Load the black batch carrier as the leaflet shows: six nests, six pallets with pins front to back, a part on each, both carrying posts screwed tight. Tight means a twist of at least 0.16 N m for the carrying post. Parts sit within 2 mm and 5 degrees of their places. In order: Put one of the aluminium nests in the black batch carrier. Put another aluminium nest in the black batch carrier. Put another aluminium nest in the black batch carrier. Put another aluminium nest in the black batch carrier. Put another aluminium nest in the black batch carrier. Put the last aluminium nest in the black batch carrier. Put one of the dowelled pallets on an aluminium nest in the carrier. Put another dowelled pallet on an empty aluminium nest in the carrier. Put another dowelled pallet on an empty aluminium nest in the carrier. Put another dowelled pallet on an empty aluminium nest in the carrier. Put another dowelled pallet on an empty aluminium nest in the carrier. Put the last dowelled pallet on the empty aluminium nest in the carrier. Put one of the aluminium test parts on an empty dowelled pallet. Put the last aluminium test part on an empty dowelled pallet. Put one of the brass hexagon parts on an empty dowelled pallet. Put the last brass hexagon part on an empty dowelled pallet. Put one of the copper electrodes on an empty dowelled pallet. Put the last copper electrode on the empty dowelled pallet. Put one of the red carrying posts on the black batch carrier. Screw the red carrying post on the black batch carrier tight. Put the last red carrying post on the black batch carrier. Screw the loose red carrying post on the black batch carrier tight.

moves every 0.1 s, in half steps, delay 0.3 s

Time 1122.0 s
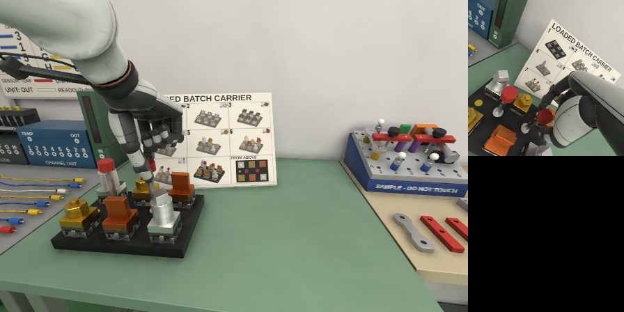C524 R454555355500600502510498599013t507542677i537590679m509563598r486559588l469558579e393472241

Rt507509499i494491498
Rt508505500i495494498
Rt509504500i495494498
Rt510503499i494495497
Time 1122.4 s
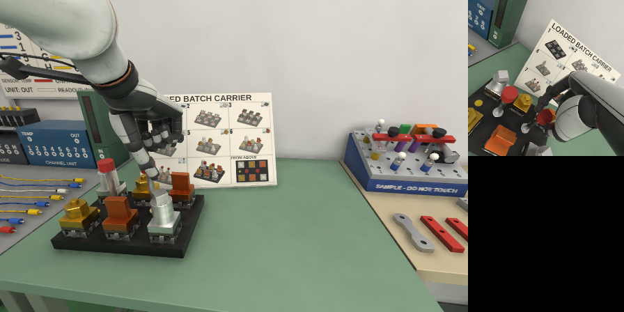C524 R454554355499600502510498599001t503551676i540582678m509563598r486559588l469558579e393472241

Rt512503498i493495497
Rt513504498i492495497
Rt513505498i492494497
Rt512507498i492493497
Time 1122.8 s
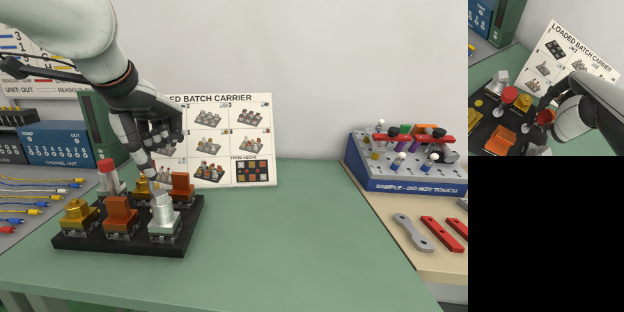C524 R454555355500600502510498599006t508547676i535586678m509563598r486559588l469558579e393472241

Rt511508498i493492498
hold
Rt504498500i498501500
Rt502496500i500504500
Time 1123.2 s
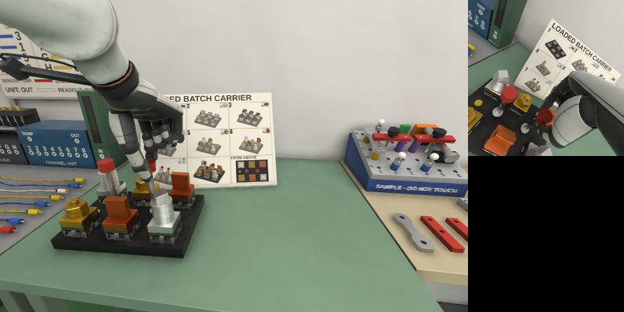C524 R454555355500600502510498599012t517543676i526590678m509563598r486559588l469558579e394472241

Rt499496500i502503500
Rt491499500i508501500
Rt484504500i514496500
Rt482509499i517492499
